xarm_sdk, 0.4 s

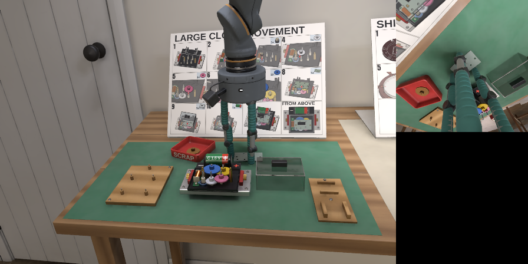R 402 -462 814, 0 0 -100, -100 -2 0, 48. Base. Camera 354 198 1168, 21 -89 -41, -98 -19 -9
arm.set_servo_cartesian([402.2, -461.9, 814.1, 179.9, -0.2, -88.9])
arm.set_gripper_position(316)
base.move(0.0, 0.0, 0.0)

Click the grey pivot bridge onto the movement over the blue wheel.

arm.set_servo_cartesian([402.0, -461.8, 816.1, 179.9, -0.2, -88.9])
arm.set_gripper_position(254)
base.move(-0.1, 0.0, 0.0)
